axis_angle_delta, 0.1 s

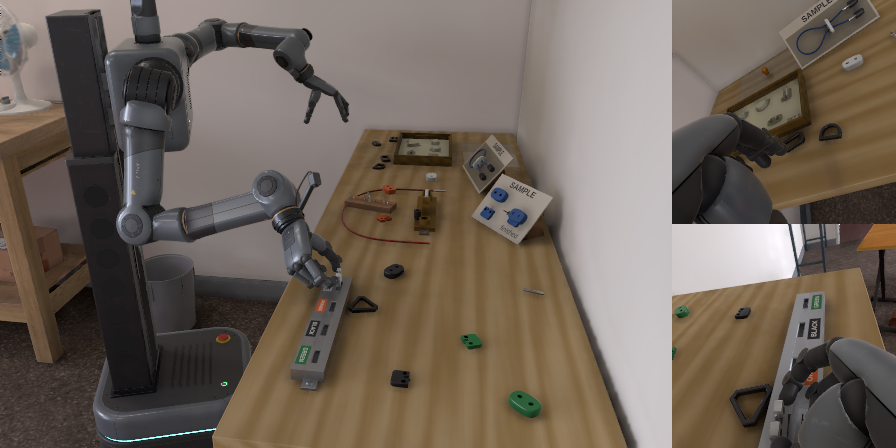R 405 -596 35, 70 -22 -68, -43 -89 -16, 15, tips 17 24 108, 26 67 109, 6 44 68, -13 42 61. L 520 198 149, 0 0 -100, -100 0 0, 96, tips 17 13 122, 29 -106 123, 6 -107 125, -18 -107 121. Base. Camera 230 -1585 592, 16 90 -40, 98 -18 -2

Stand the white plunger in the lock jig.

right position: 0.0 0.0 -0.4; rotation: 0.27 -0.24 -0.93 0.2; gripper: 1.2; thumb: 0.1 0.1 0.0; index: 0.0 -0.3 -0.1; middle: 0.0 0.1 -0.1; ring: 0.0 0.1 0.0
